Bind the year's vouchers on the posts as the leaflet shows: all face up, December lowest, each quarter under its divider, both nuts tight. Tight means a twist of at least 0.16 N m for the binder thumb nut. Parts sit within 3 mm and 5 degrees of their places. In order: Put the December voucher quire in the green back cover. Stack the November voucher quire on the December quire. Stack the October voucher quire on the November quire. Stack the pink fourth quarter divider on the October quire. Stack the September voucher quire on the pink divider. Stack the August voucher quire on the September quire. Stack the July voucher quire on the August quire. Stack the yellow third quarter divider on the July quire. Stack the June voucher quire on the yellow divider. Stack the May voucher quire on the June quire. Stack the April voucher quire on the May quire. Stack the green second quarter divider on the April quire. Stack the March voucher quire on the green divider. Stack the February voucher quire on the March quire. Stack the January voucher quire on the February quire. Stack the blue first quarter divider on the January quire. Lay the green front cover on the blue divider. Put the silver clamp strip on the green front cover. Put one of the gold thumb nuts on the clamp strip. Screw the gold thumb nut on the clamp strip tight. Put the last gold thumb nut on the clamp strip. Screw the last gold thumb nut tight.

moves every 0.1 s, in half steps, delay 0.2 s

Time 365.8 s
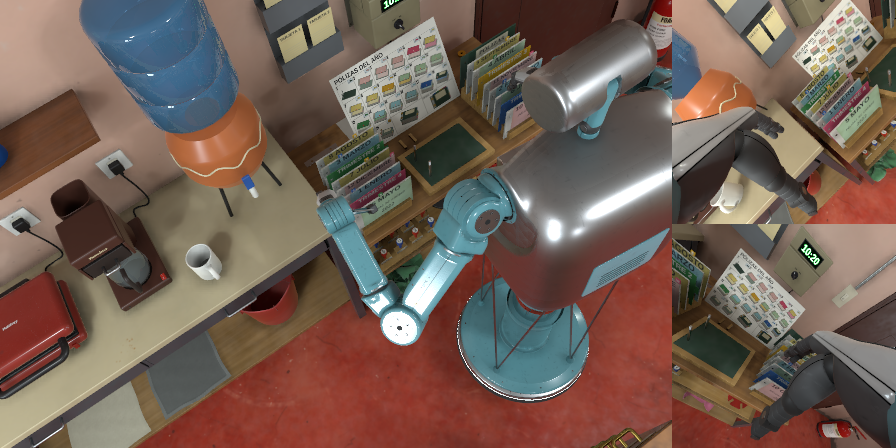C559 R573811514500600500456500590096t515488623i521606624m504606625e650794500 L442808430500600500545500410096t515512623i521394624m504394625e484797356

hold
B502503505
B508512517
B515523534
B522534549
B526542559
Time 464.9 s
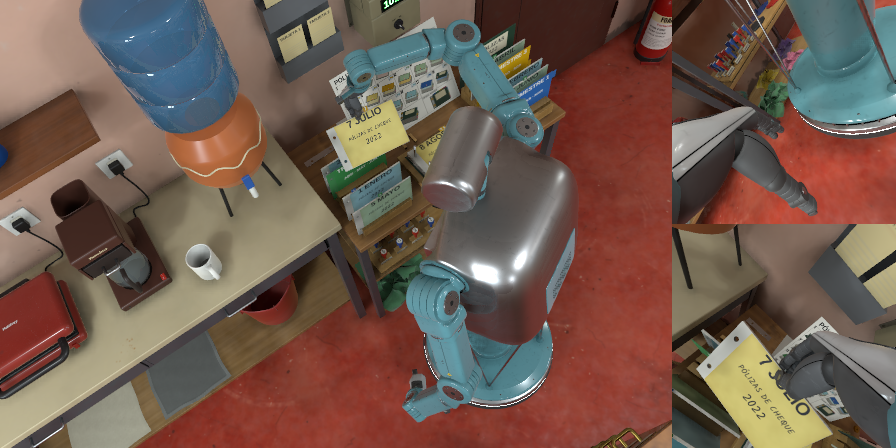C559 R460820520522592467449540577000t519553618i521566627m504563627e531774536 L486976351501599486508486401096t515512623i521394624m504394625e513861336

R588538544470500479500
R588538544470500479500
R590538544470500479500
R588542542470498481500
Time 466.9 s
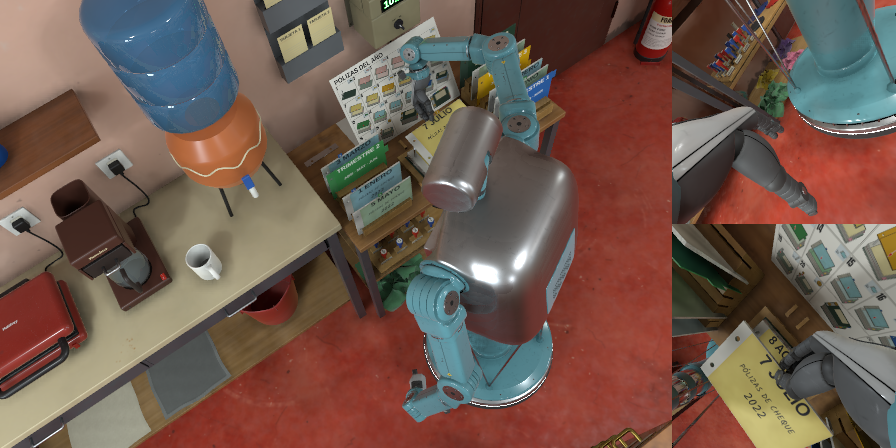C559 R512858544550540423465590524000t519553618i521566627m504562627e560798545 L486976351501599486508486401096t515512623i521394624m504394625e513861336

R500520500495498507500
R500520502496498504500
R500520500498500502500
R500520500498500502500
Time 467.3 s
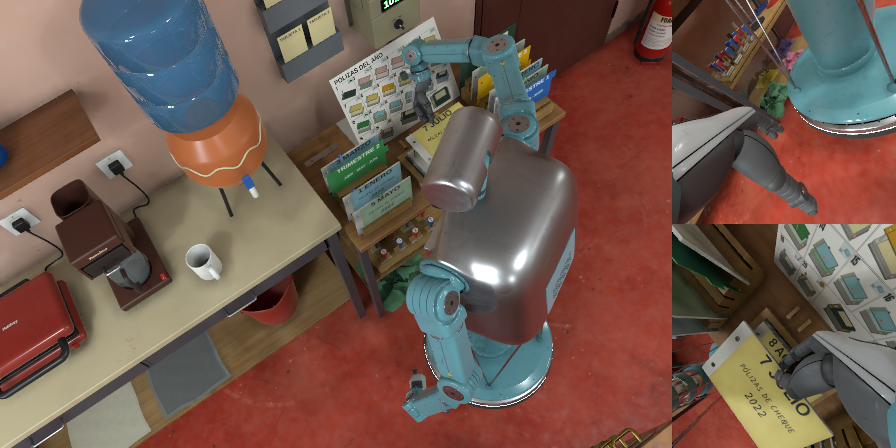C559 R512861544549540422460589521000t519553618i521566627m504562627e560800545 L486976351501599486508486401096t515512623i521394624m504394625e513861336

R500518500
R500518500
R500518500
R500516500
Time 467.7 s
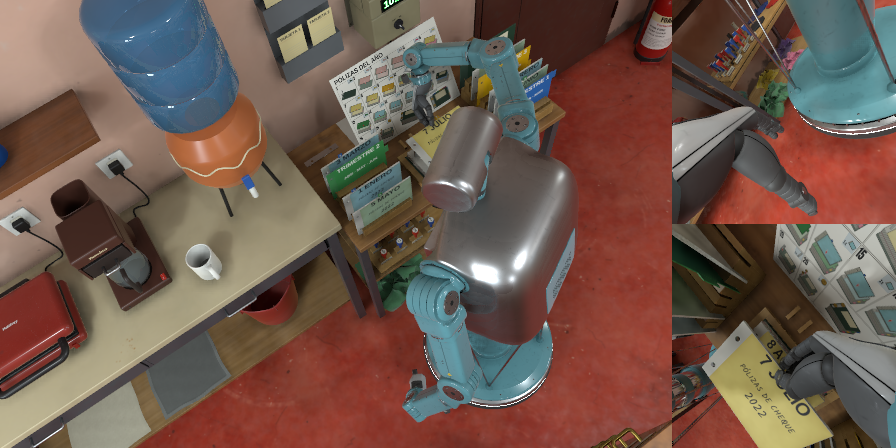C559 R512866544549539422459589520000t519553618i521566627m504562627e559802545 L486976351501599486508486401096t515512623i521394624m504394625e513861336

R500512500
hold
hold
hold
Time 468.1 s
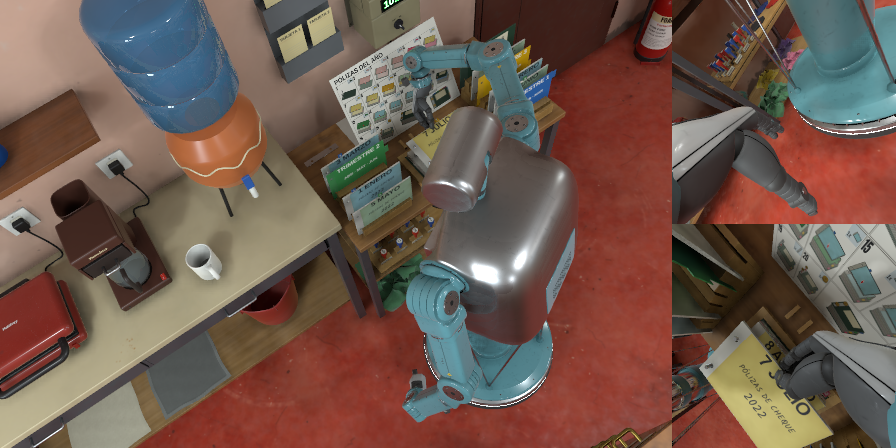C559 R512869544549539422459589520000t519553618i521566627m504562627e558803545 L486976351501599486508486401096t515512623i521394624m504394625e513861336

R500514500
R500528500
R500536498
R500534498
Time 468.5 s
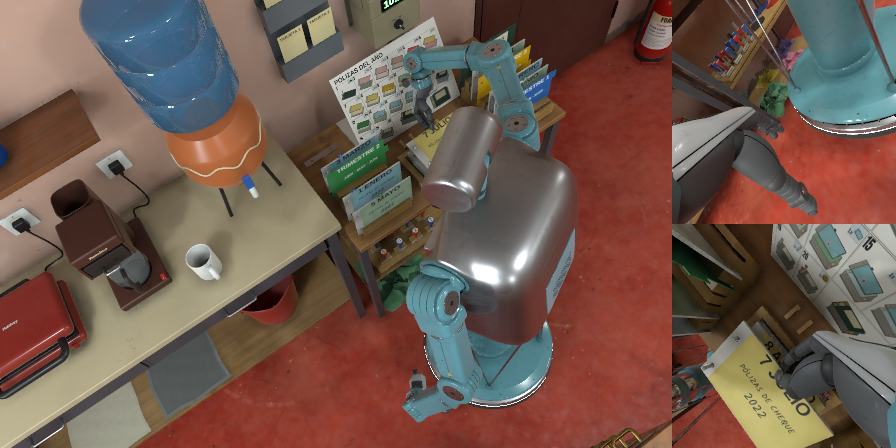C559 R512871544549540422459589520000t519553618i521566627m504562627e558804544 L486976351501599486508486401096t515512623i521394624m504394625e513861336

R500522500
hold
hold
hold
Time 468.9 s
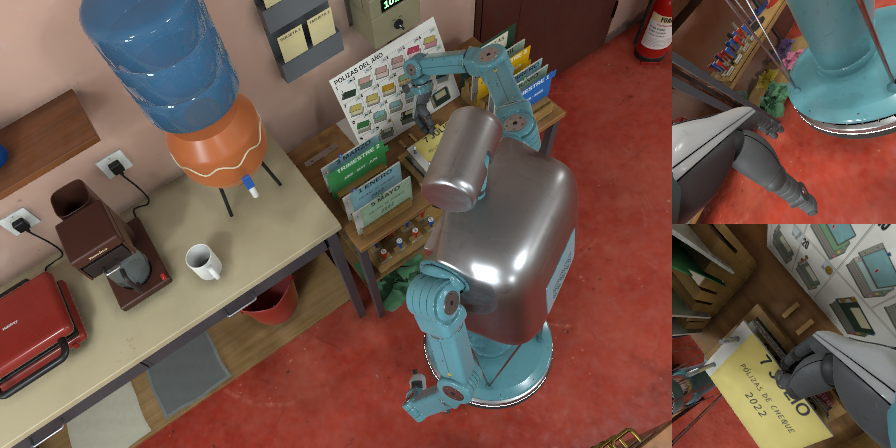C559 R512876544549539422459589520000t519553618i521566627m504562627e556807544 L486976351501599486508486401096t515512623i521394624m504394625e513861336

Rt499491502i500499500m500499500
Rt500491501i500499500m500499500
Rt500491501i500500499m500500499
Rt500490501i500501500m500501500
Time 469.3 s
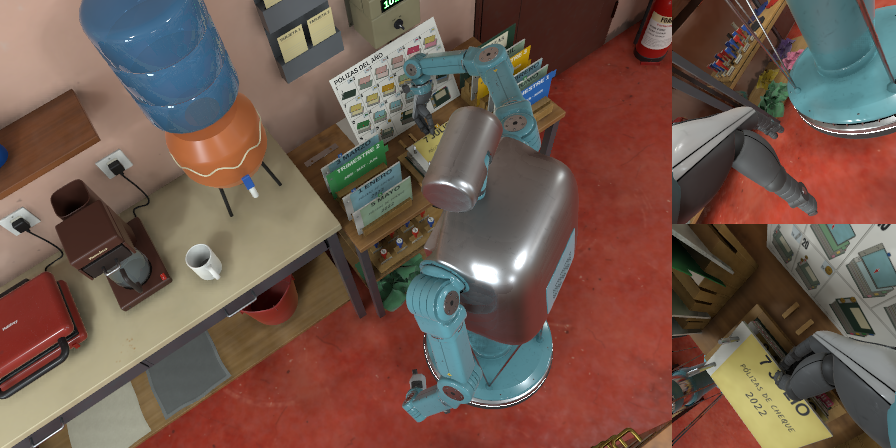C559 R512876544549540422459589520000t519549619i521566628m504562627e556807544 L486976351501599486508486401096t515512623i521394624m504394625e513861336

Rt498491502i500500501m500501500
Rt498495501i500499500m500499500
Rt499498501m500499500
hold
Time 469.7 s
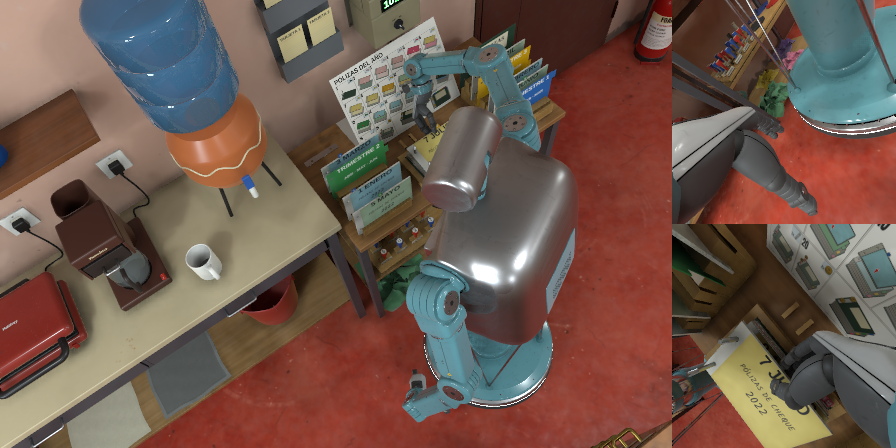C559 R512876544549539422459589520013t518537621i521568628m504564627e556807544 L486976351501599486508486401096t515512623i521394624m504394625e513861336

hold
Rt500501500
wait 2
R496500504502500502500e496492500
R493500509506500503500
R489500515509500505500
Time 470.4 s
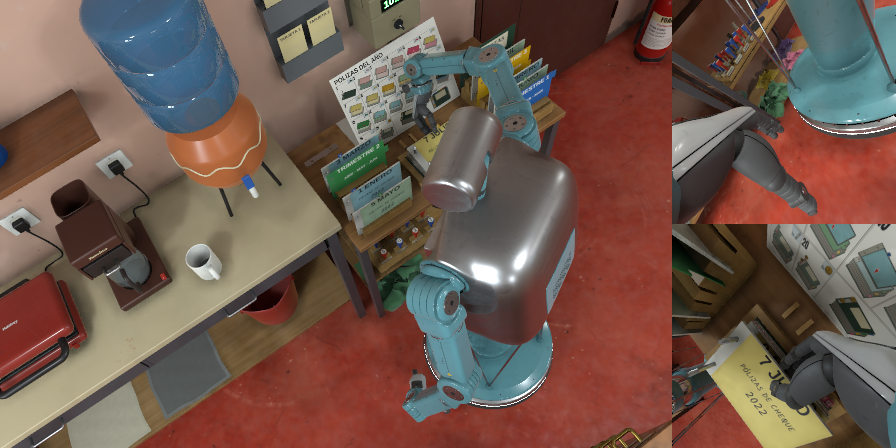C559 R512876544549540422459589520013t518537621i521567627m504563627e556807544 L486976351501599486508486401096t515512623i521394624m504394625e513861336

R490496517511500507500
R488466517517500512500
R494432517526502516500
R507408515527506510500t499497501
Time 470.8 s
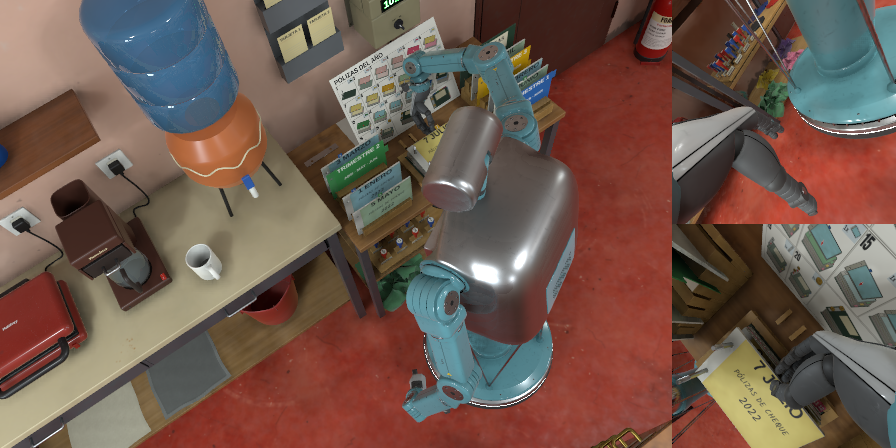C559 R510876547547547425455586526012t518537621i521566627m504563627e556805544 L486976351501599486508486401096t515512623i521394624m504394625e513861336

R521398514526510502500t498495502
R530398517528512497500t498494503
R538402523528512495500t499495502
R549410532528510499500t499497501
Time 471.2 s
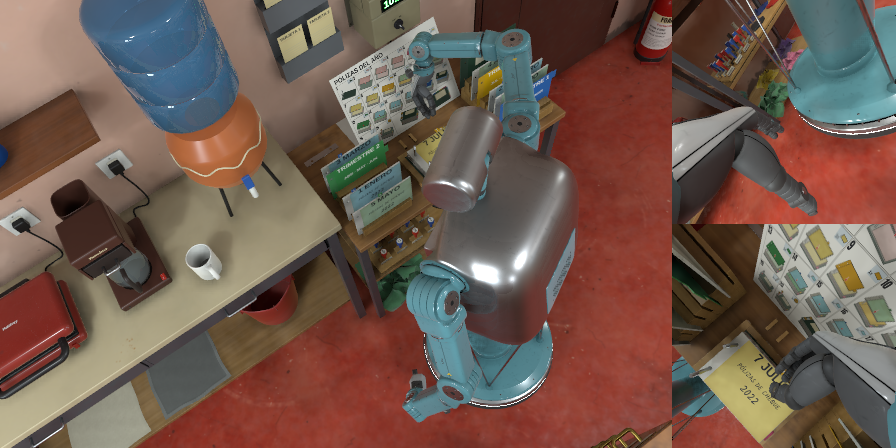C559 R512857551540564434452576545016t517534622i521566627m504563627e569796545 L486976351501599486508486401096t515512623i521394624m504394625e513861336

R558422543528510503500t499498501
R567438552529506509500
R574450559529504513500t500499500
R576460563528502516500
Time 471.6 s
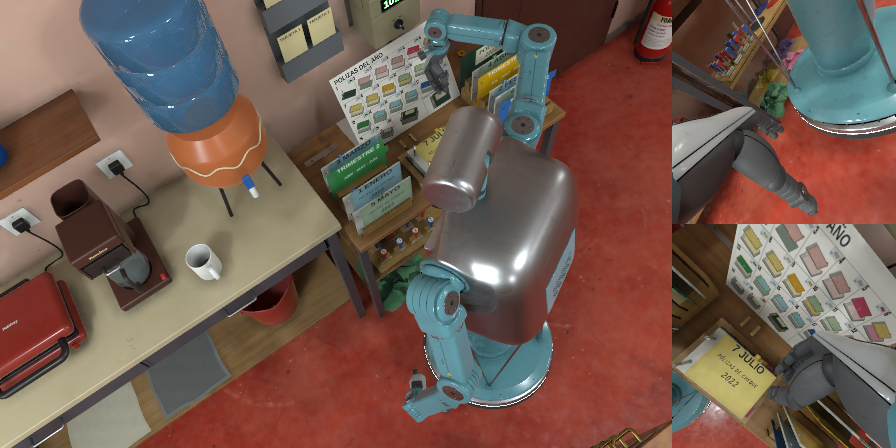C559 R523839559534578447456563564020t515529624i521566627m504563627e583791542 L486976351501599486508486401096t515512623i521394624m504394625e513861336

R576466565528500518500
R578470567530498519500e567516464
R578472567530500519500e563522462
R580474565530500519500e559524460
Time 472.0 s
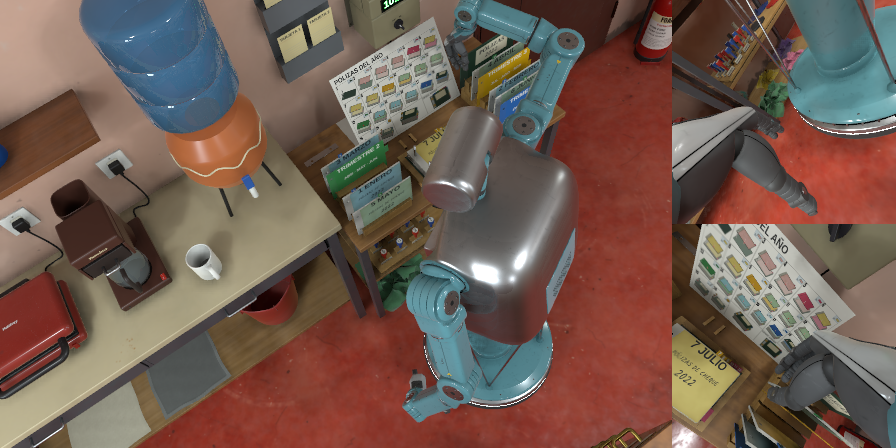C559 R539831573523591465450542576020t515529624i521566627m504563627e598792536 L486976351501599486508486401096t515512623i521394624m504394625e513861336

R580476563530500519500e552522459
R579482551532500521500
R576490537532500521500
R570502514534500521500
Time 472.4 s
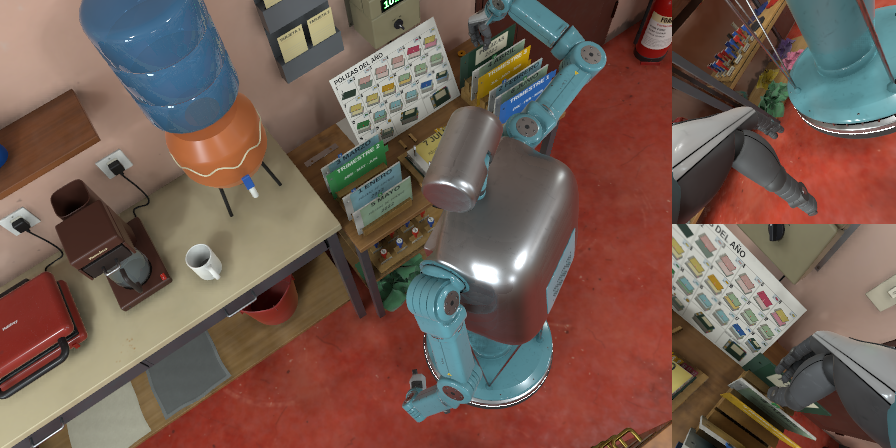C559 R555826588509599486446517582021t515529624i521566627m504563627e611797527 L486976351501599486508486401096t515512623i521394624m504394625e513861336

R560512492532500521500
R547516482526500518500e541552426
R530516481517500512500e527544441
R515510489511500507500
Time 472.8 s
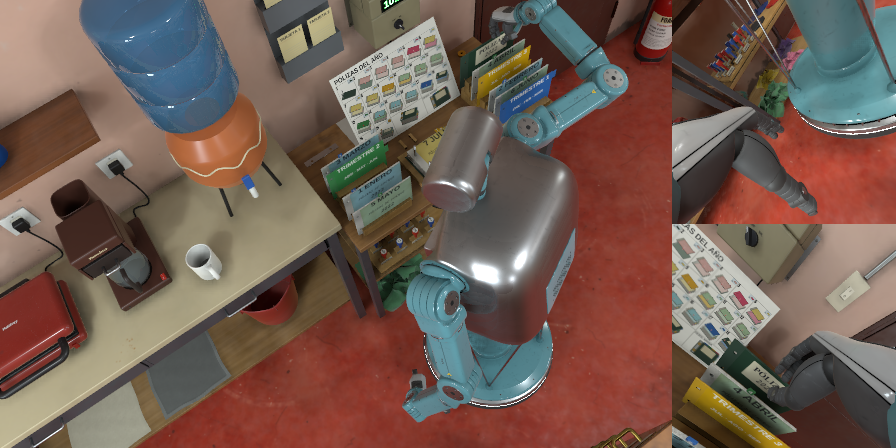C559 R569827590494599510445488583021t515529624i521566627m504563627e623804512 L486976351501599486508486401096t515512623i521394624m504394625e513861336

hold
hold
hold
R502516498502500502500t500505500i500492498m500495498
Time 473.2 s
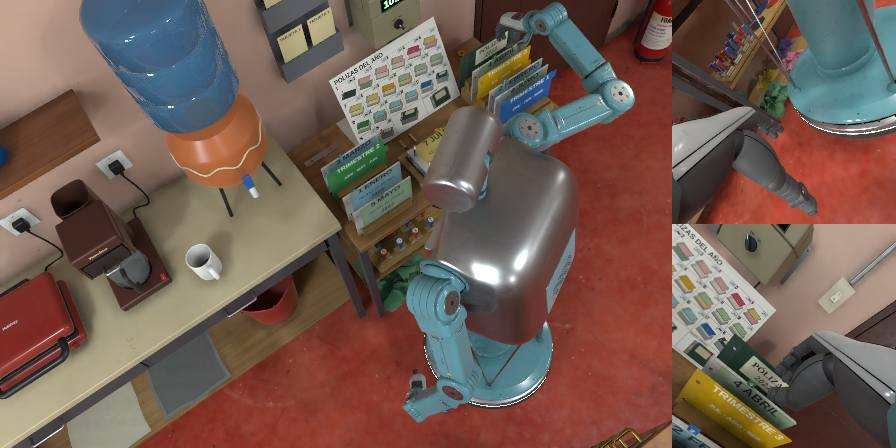C559 R571829588489598517446480582021t515529624i521566627m504563627e626810504 L486976351501599486508486401096t515512623i521394624m504394625e513861336

R504534496507500505500
R505544493509500507500
R505542493511500507500t499500500m500499500
R505542493509500505500t500503499i500496499m500498500
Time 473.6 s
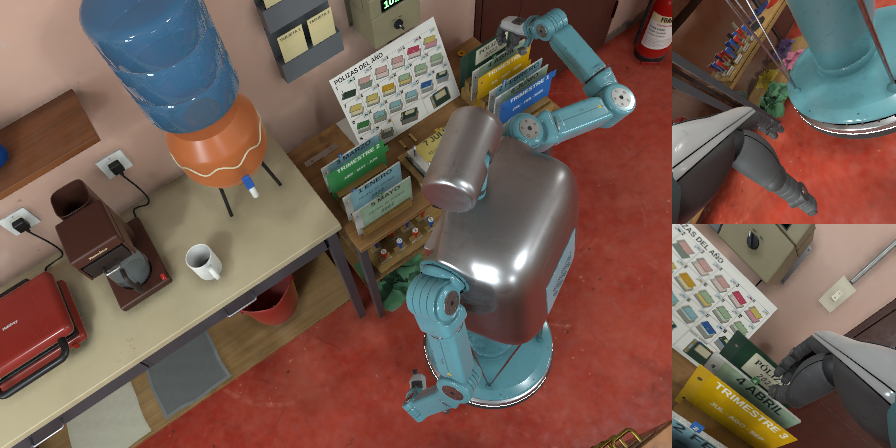C559 R572833588487597519446477581011t515533624i521559625m504559625e627812502 L486976351501599486508486401096t515512623i521394624m504394625e513861336

R504540496506500503500t500501500i500499500m499500500e500526478
R502534498504500504500t500502500i500499500m500499500e498524482
R500528498t501506498i500497499m500498499e497520488
R500526498t500501500i500501500m501500500e499510492
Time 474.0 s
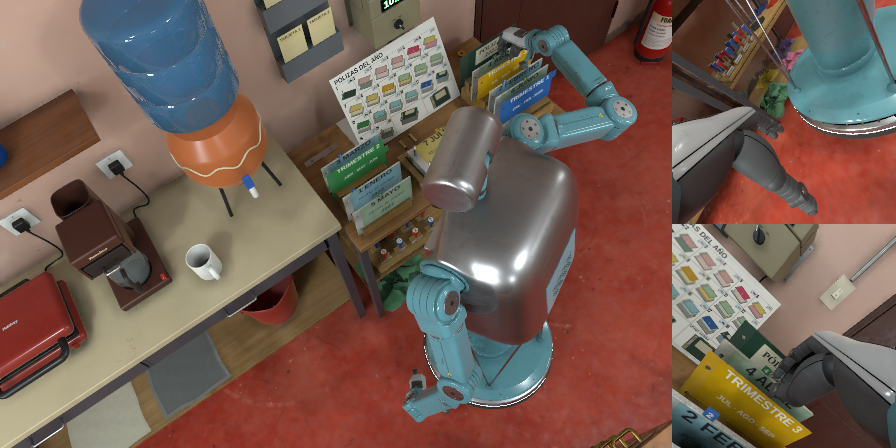C559 R573842587484595525448470580007t515535624i521557625m504557625e628818495 L486976351501599486508486401096t515512623i521394624m504394625e513861336

R500526500m500501501e500504496
R502522500m500502500e500504496
R500520500m500501500e498508496
R500516500
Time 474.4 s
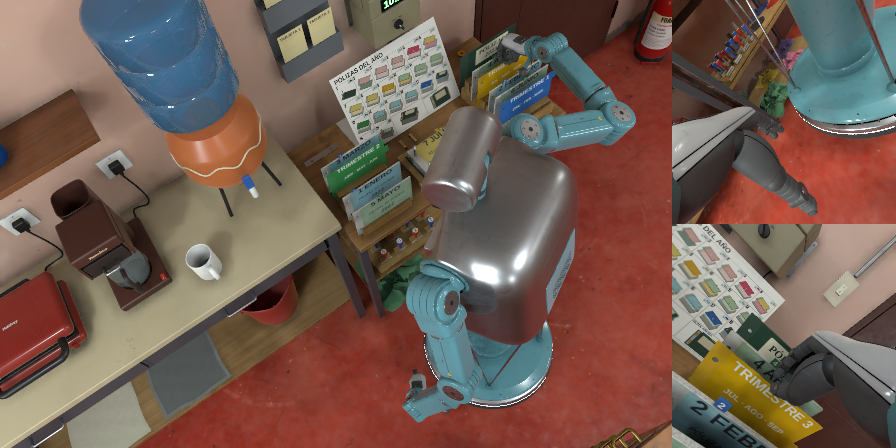C559 R573847587483595525448469579006t515536624i521557625m504557625e627820494 L486976351501599486508486401096t515512623i521394624m504394625e513861336

R500514500
R504514496
R505514493e507494489
R504510496e507490493
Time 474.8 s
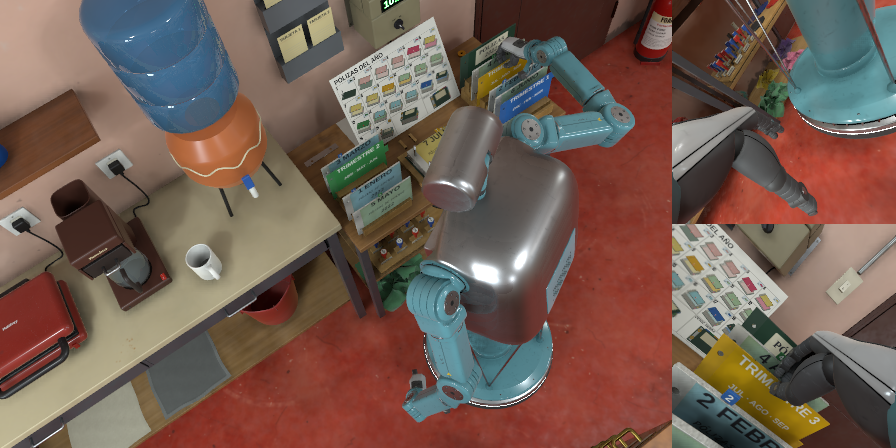C559 R573851587483595526448469579007t515536624i521558625m504558625e627822493 L486976351501599486508486401096t515512623i521394624m504394625e513861336

hold
hold
hold
Rt502513496
Rt502514495
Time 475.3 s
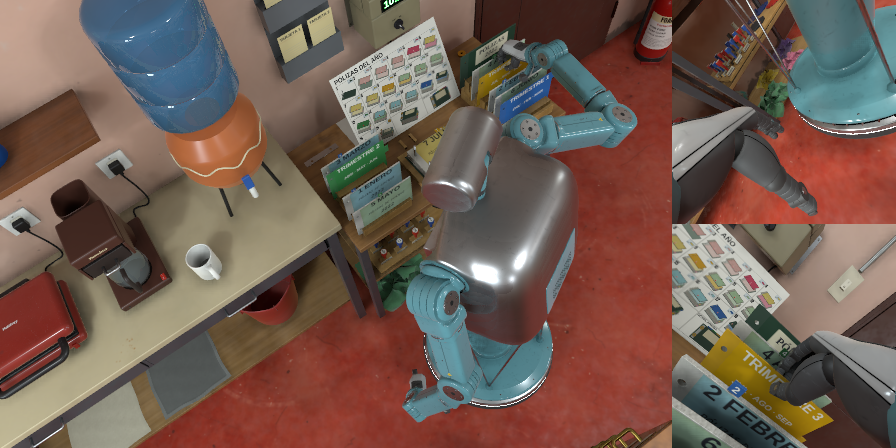C559 R573852586483595526448469579007t515536624i521558625m504558625e628821492 L486976351501599486508486401096t515512623i521394624m504394625e513861336

Rt502513495
Rt502513494
Rt502513494
Rt502513494
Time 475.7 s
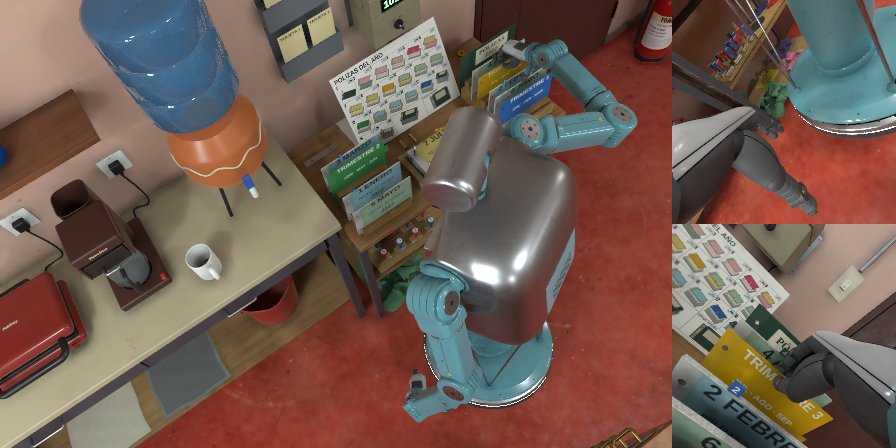C559 R573852586483595525448469579000t517546621i521559625m504559626e628821492 L486976351501599486508486401096t515512623i521394624m504394625e513861336

Rt502512493
Rt502512493
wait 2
R502486496
R505470491
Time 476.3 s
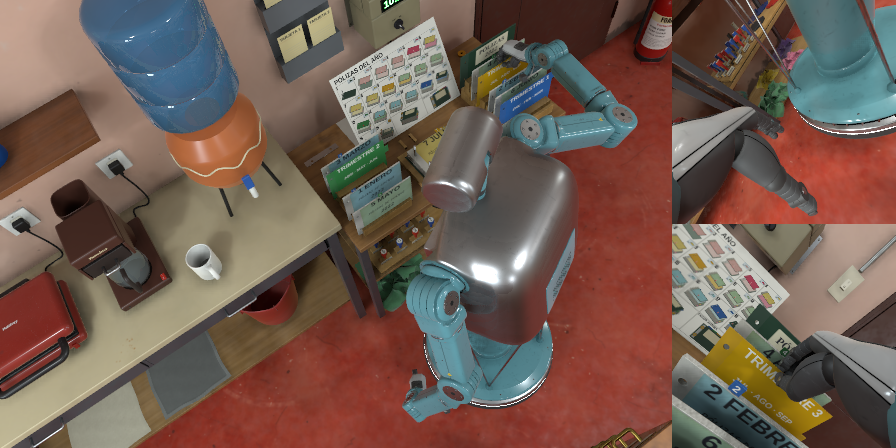C559 R573852586483595525448469579000t518550619i521561626m504561626e628821492 L486976351501599486508486401096t515512623i521394624m504394625e513861336

R505450491
R502438498498500498500e505478510
R491426511491500493500e498464540
R482422524483500488500
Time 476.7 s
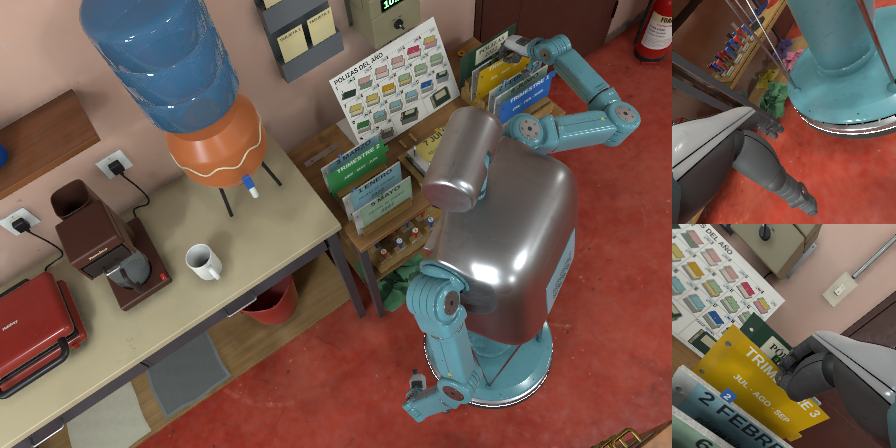C559 R574845585483595526448469579000t518551618i521562626m504562627e629818491 L486976351501599486508486401096t515512623i521394624m504394625e513861336

R473426535476500484500
R465430539470500481500
R464434542468500479500
R461438538468500477500t501508496
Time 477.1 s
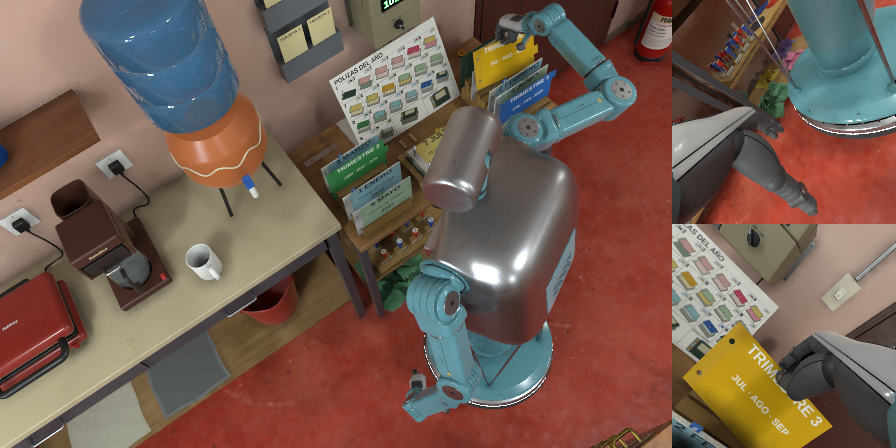C559 R571829590492599512445485582000t518553617i521563626m504561626e627808504 L486976351501599486508486401096t515512623i521394624m504394625e513861336

R458448526468500477500
R455462510468500477500
R449482487470500479500
R443500465470500479500
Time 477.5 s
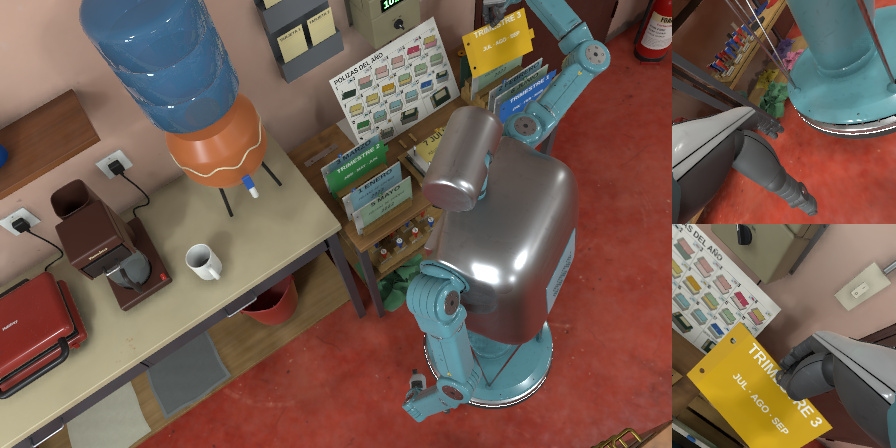C559 R563817595508599487445515582000t518553617i521564626m504561626e612794526 L486976351501599486508486401096t515512623i521394624m504394625e513861336

R437518446470502477500
R433530432470500479500
R433536426470500481500
R435536426470500481500
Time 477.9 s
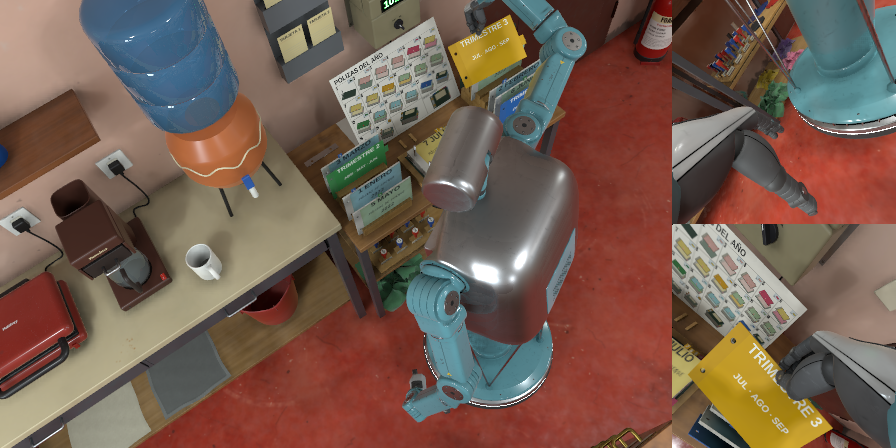C559 R550818586523591465450541576000t518553617i521564626m504561626e598790535 L486976351501599486508486401096t515512623i521394624m504394625e513861336

R435536426470500479500
R433538424470500481500
R433540426468500481500
R435544428468500483500e440502520
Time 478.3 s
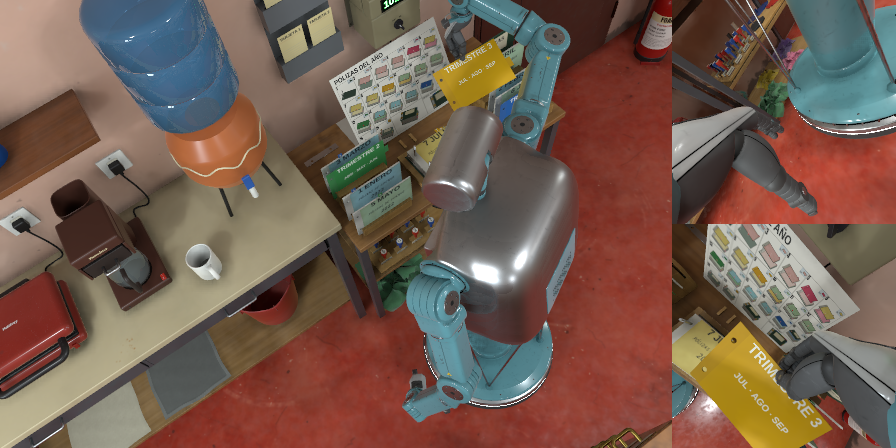C559 R537825569536577447458564564000t518553617i521564626m504561626e589790540 L486976351501599486508486401096t515512623i521394624m504394625e513861336

R436554434469500487500
R440562441469498491500
R445576449467498493500
R448582457468498497500
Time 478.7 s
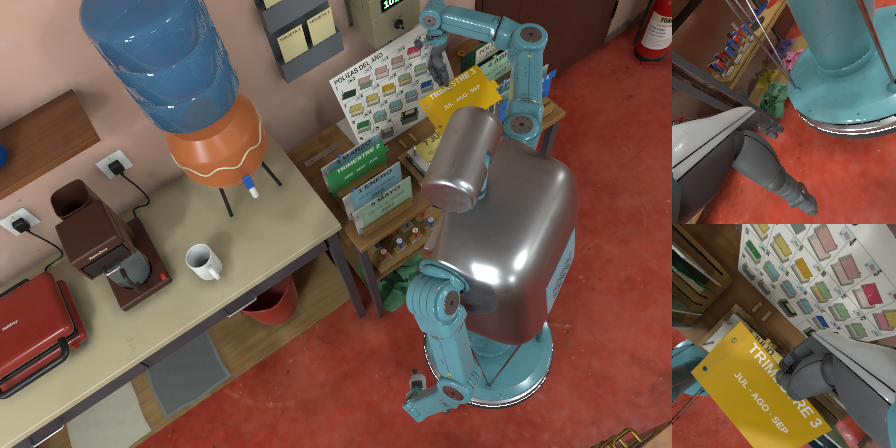C559 R523835554544558432466581547000t518553617i521564627m504561626e577791544 L486976351501599486508486401096t515512623i521394624m504394625e513861336

R459580466474498500500
R470574477482498500500
R485556487490498501500
R496536496
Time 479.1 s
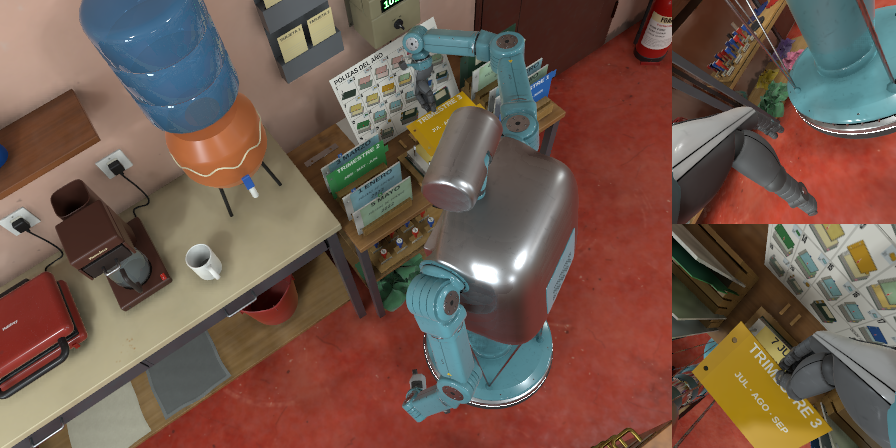C559 R513851545547541422467590528000t518553617i521564627m504561626e565798545 L486976351501599486508486401096t515512623i521394624m504394625e513861336

R500516500
hold
R500500500
hold
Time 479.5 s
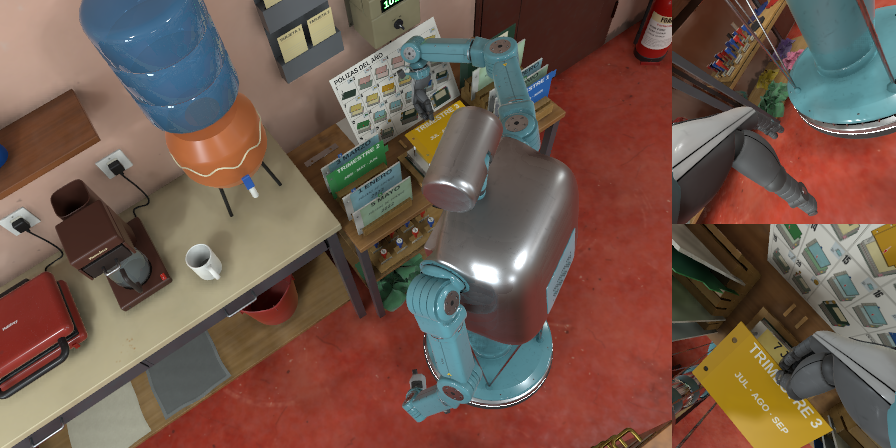C559 R512858544547539421467591525000t518553617i521564627m504561626e561802545 L486976351501599486508486401096t515512623i521394624m504394625e513861336

hold
R500504500502500502500
R500510498504498504500
R502516498507494505500
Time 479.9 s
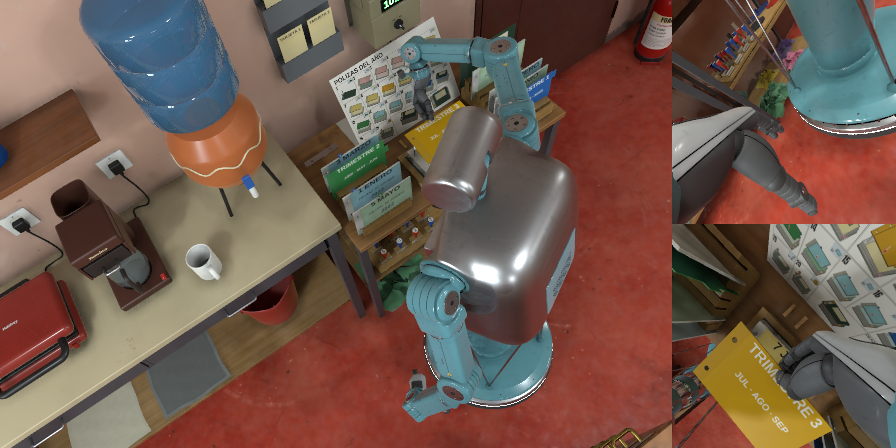C559 R512858544547540421467591526000t518553617i521564627m504561626e561802545 L486976351501599486508486401096t515512623i521394624m504394625e513861336

R502518498509494507500
R500520500507496505500
R500520500504498504500
R500520500
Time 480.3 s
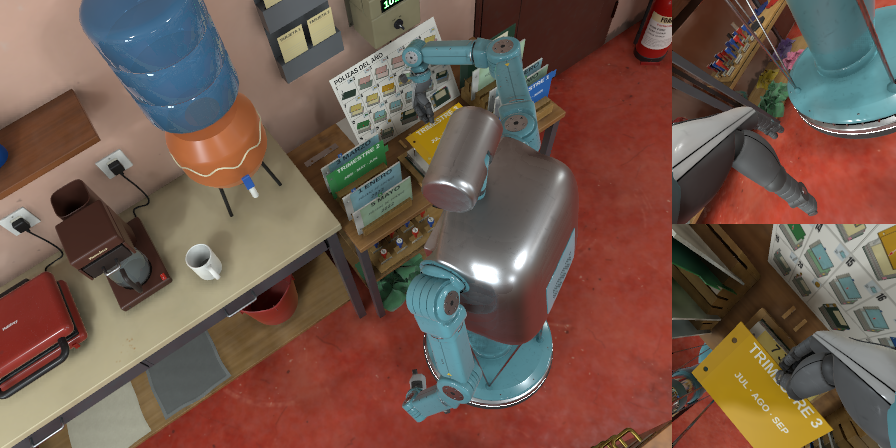C559 R512861543548546425462588529000t518553617i521564627m504561626e563802545 L486976351501599486508486401096t515512623i521394624m504394625e513861336

R500520500
R500520500
R500518500
R500514500
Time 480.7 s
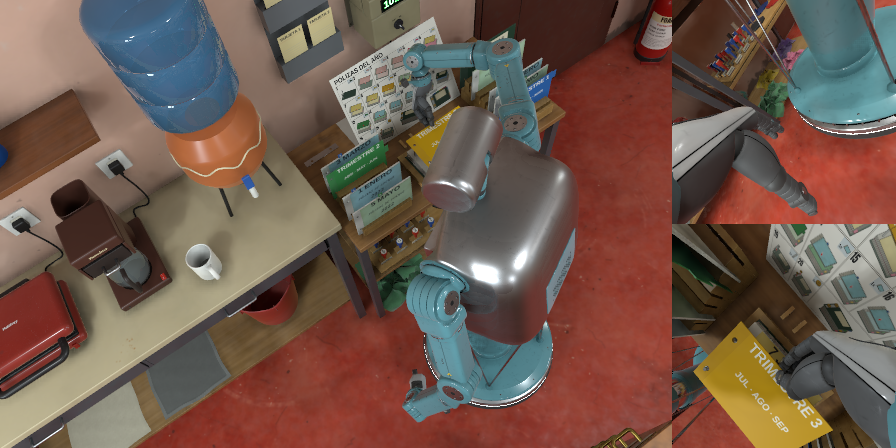C559 R512866544548547426461587530000t518553617i521564627m504561626e563803545 L486976351501599486508486401096t515512623i521394624m504394625e513861336

R500512500
hold
hold
hold
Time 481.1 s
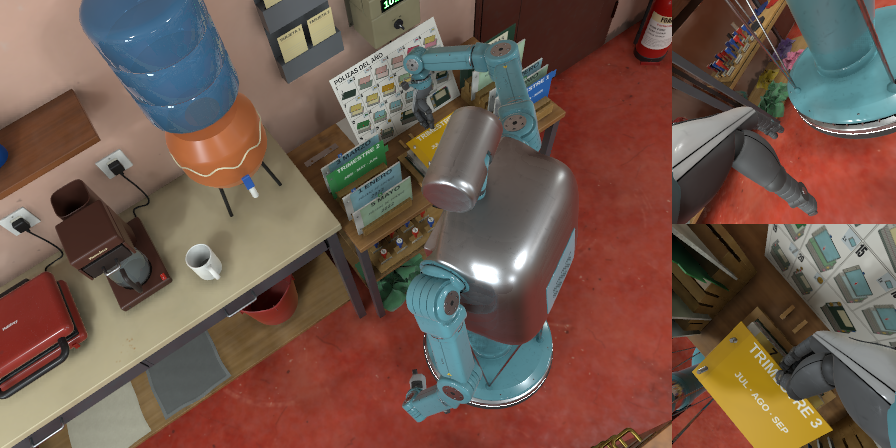C559 R512869544548547426461587530000t518553617i521564627m504561626e563804544 L486976351501599486508486401096t515512623i521394624m504394625e513861336

R500512500
R500526500
R500532500500498500500
R500530500e490506499
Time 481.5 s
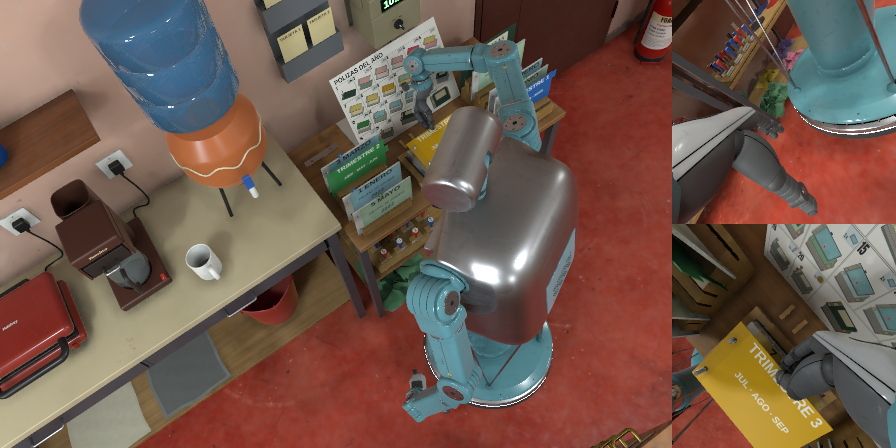C559 R512871544548547426461587530000t518553617i521564627m504561626e562805544 L486976351501599486508486401096t515512623i521394624m504394625e513861336

R500520500e492500501
hold
hold
hold
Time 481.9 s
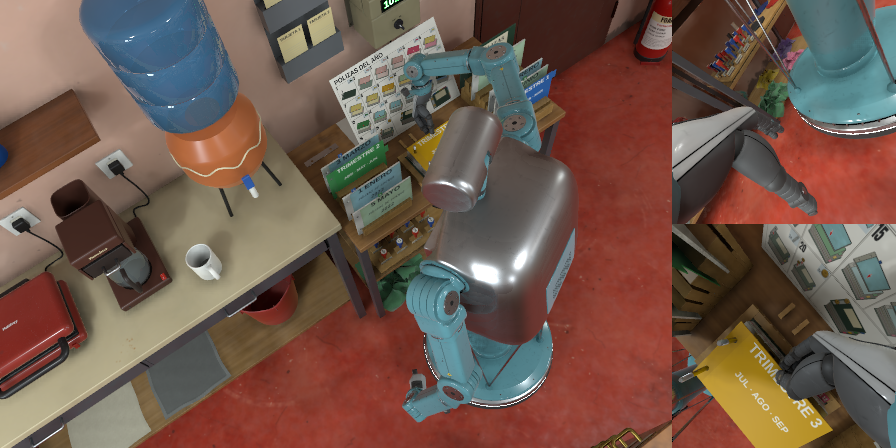C559 R512876544549547426460587530000t518553617i521564627m504561626e560806544 L486976351501599486508486401096t515512623i521394624m504394625e513861336

Rt499492502i500499500m500499500
Rt500494501i500500501m500499500
Rt501495501i500499500m500500499
Rt500494501m500500499
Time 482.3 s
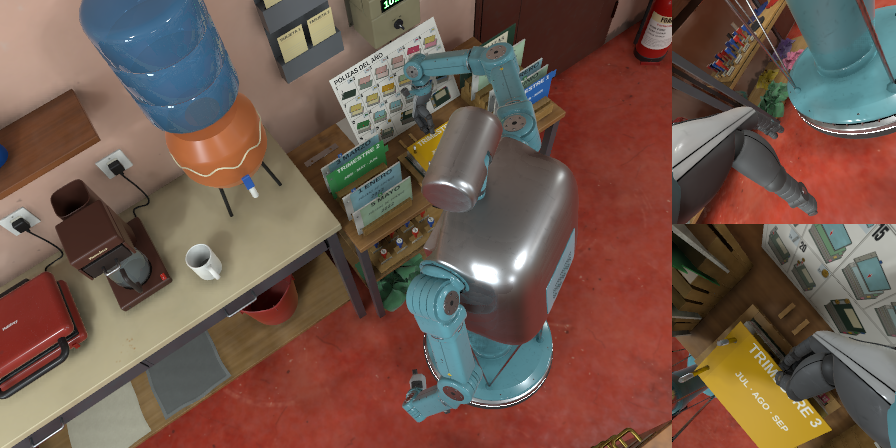C559 R512876544549547426460587530000t518550618i521564627m504561627e560806544 L486976351501599486508486401096t515512623i521394624m504394625e514861336

Rt499493501i500500499m500501500
Rt498493502m500500501
Rt498494501
hold
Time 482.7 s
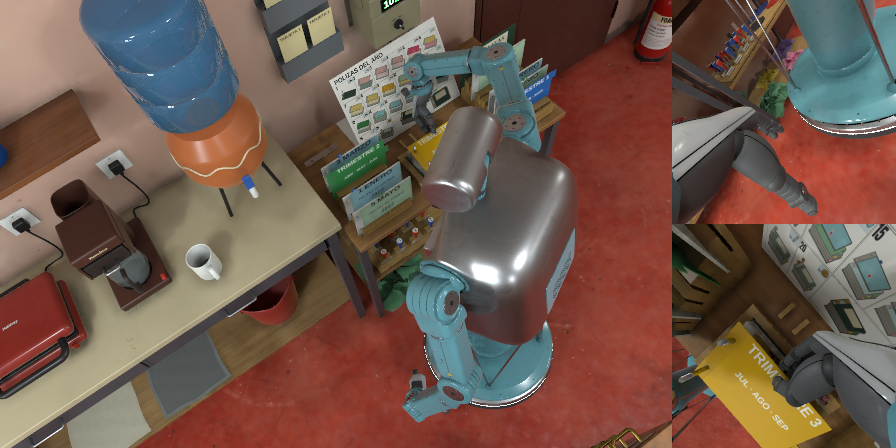C559 R512876544549547426460587530005t518542619i521563626m504561626e560806544 L486976351501599486508486401096t515512623i521394624m504394625e514861336

hold
R496500504502500502500
R493500509504500504500
R491500513507500505500
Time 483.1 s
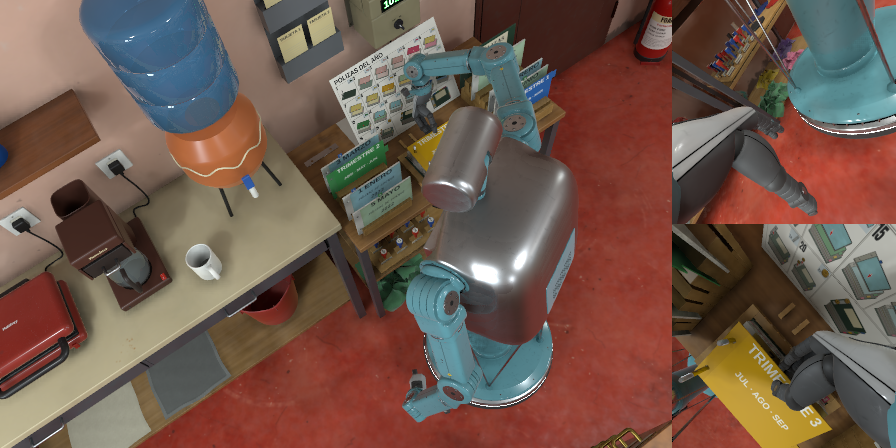C559 R512876544549547426460587530010t516538620i521564626m504561627e560806544 L486976351501599486508486401096t515512623i521394624m504394625e514861336

R489496515511500507500
R490476517517500510500
R489450515521500514500
R495424511523504510500t499497502
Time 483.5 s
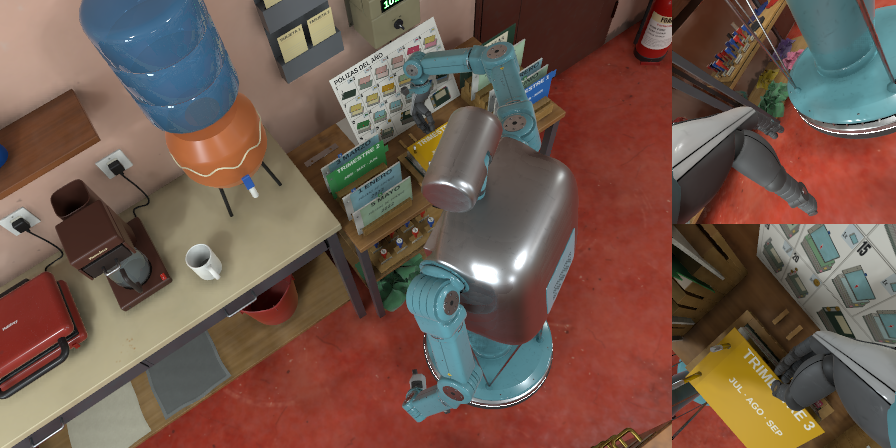C559 R510875547547554430457583535010t516538620i521564626m504561627e561806544 L486976351501599486508486401096t515512623i521394624m504394625e514861336

R500408504523508506500t499496502
R504400502520510502500t499496502
R510402503520510498500t499496502
R521414510524504504500t499496502
